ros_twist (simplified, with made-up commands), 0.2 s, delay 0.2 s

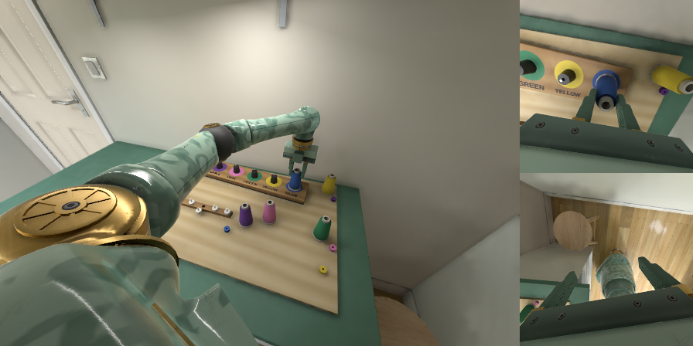R 388 -326 220, 0 0 -100, -65 -76 1, 110. L 602 369 107, -1 0 -100, 44 -90 -1, 35. Base. Head 48 39. Camera 139 64 545, 52 58 -63, 74 -67 0

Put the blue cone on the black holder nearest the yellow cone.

right_twist: {linear: {x: 0.000, y: 0.000, z: 0.000}, angular: {x: 0.00, y: 0.00, z: 0.00}}
right_gripper: {position: 0.110}
left_twist: {linear: {x: 0.000, y: 0.000, z: 0.000}, angular: {x: 0.00, y: 0.00, z: 0.00}}
left_gripper: {position: 0.049}
cmd_vel: {linear: {x: 0.000, y: 0.000}, angular: {z: 0.00}}
head: {pan: 0.00, tilt: 0.00}
